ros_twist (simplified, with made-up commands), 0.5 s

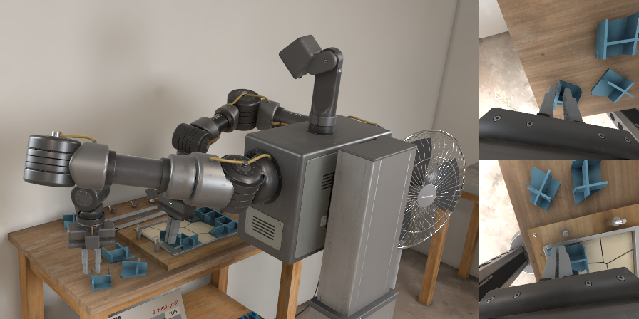R 375 186 57, 0 17 -99, 100 0 0, 3. L 392 423 37, 0 0 -100, -44 -90 0, 17. Base. Camera -739 1078 808, 66 -67 -33, -69 -72 8

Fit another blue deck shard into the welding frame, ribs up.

right_twist: {linear: {x: 0.000, y: 0.000, z: -0.023}, angular: {x: 0.00, y: 0.00, z: 0.00}}
right_gripper: {position: 0.000}
left_twist: {linear: {x: 0.001, y: 0.001, z: -0.018}, angular: {x: 0.00, y: 0.00, z: 0.00}}
left_gripper: {position: 0.017}
cmd_vel: {linear: {x: 0.000, y: 0.000}, angular: {z: 0.000}}
